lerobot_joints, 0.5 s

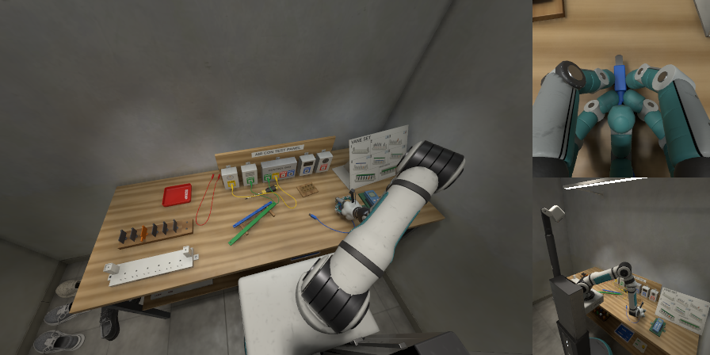R joints 60 55 115 113 44 -24, 462 -365 14, 75 -1 -66, -54 -58 -61, 20, tips 0 -25 147, 21 -7 147, 7 5 142, 12 -17 94, -8 -5 142. Torso joints 784. Base. Head -14 49. Camera 17 165 878, 64 -16 -75, -24 -97 0
{"j1.pos": 59.5, "j2.pos": 54.9, "j3.pos": 115.3, "j4.pos": 113.4, "j5.pos": 44.3, "j6.pos": -24.1, "grip.pos": 13, "thumb_x.pos": 0.0, "thumb_y.pos": -24.6, "thumb_z.pos": 146.5, "index_x.pos": 21.0, "index_y.pos": -7.5, "index_z.pos": 146.6, "middle_x.pos": 7.1, "middle_y.pos": 5.2, "middle_z.pos": 142.4, "ring_x.pos": 12.4, "ring_y.pos": -17.0, "ring_z.pos": 93.6, "little_x.pos": -7.7, "little_y.pos": -4.6, "little_z.pos": 142.1, "t1.pos": 784.0, "forward.pos": 0.0, "left.pos": 0.0, "turn_left.pos": 0.0, "pan.pos": -13.9, "tilt.pos": 48.7}

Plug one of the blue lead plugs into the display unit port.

{"j1.pos": 59.6, "j2.pos": 53.4, "j3.pos": 116.1, "j4.pos": 112.7, "j5.pos": 44.1, "j6.pos": -23.2, "grip.pos": 11, "thumb_x.pos": 0.0, "thumb_y.pos": -24.7, "thumb_z.pos": 146.6, "index_x.pos": 21.2, "index_y.pos": -7.4, "index_z.pos": 146.5, "middle_x.pos": -3.2, "middle_y.pos": -3.9, "middle_z.pos": 133.0, "ring_x.pos": 12.4, "ring_y.pos": -17.1, "ring_z.pos": 93.3, "little_x.pos": 2.9, "little_y.pos": 1.9, "little_z.pos": 134.4, "t1.pos": 783.9, "forward.pos": 0.0, "left.pos": 0.0, "turn_left.pos": 0.0, "pan.pos": -13.8, "tilt.pos": 48.7}
